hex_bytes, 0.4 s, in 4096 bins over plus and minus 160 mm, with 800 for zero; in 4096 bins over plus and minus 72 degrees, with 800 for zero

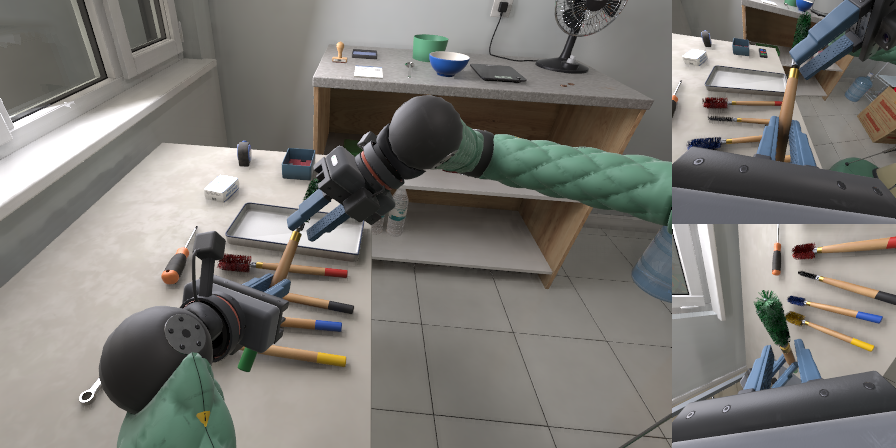R -30 322 430, -71 71 -2, 68 68 27, 30. L -68 378 365, 35 42 84, 92 0 -38, 16. Camera 577, 3 59 81, 100 -4 0

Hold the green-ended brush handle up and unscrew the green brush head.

81C80B81C800801801FFF80780A8027FE800801FFF
